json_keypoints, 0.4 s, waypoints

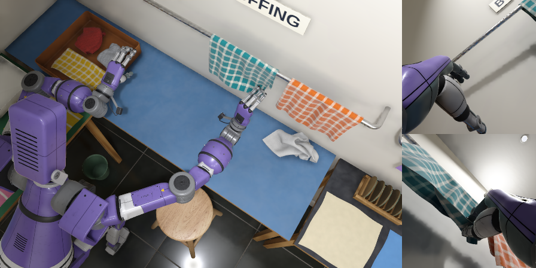R 761 -481 1080, 91 -24 34, -33 9 94, 0, tips 16 44 125, 22 52 126, 4 47 125, -12 47 121. L 644 4 1047, 90 1 -44, -44 0 -90, 92, tips 15 7 124, 21 -100 125, 4 -100 125, -12 -101 121. Base. Camera 159 -567 2126, 31 17 -93, 49 -87 1
{"right": {"points": [652.5, -452.2, 1038.9, 764.8, -482.1, 1070.6, 758.1, -480.3, 1089.4], "thumb": [16.4, 43.7, 125.0], "index": [22.3, 52.2, 125.9], "middle": [3.8, 46.7, 125.4], "ring": [-12.4, 47.2, 121.1]}, "left": {"points": [535.8, 3.0, 1100.0, 618.9, 3.5, 996.8, 668.4, 3.8, 1097.8], "thumb": [14.7, 7.2, 124.2], "index": [21.3, -100.5, 125.4], "middle": [4.1, -100.1, 125.3], "ring": [-12.1, -100.5, 121.3]}, "base": [0.0, 0.0, 0.000]}

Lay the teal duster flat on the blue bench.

{"right": {"points": [645.6, -450.9, 1049.6, 759.9, -482.3, 1070.5, 755.0, -481.0, 1089.8], "thumb": [20.1, 81.6, 102.7], "index": [18.3, 28.9, 113.7], "middle": [5.3, 35.1, 119.0], "ring": [-12.4, 48.0, 121.1]}, "left": {"points": [535.9, 3.0, 1100.0, 619.2, 3.5, 997.3, 668.1, 3.8, 1097.3], "thumb": [14.8, 7.1, 124.3], "index": [21.3, -100.4, 125.5], "middle": [4.1, -100.3, 125.2], "ring": [-12.1, -100.7, 121.2]}}
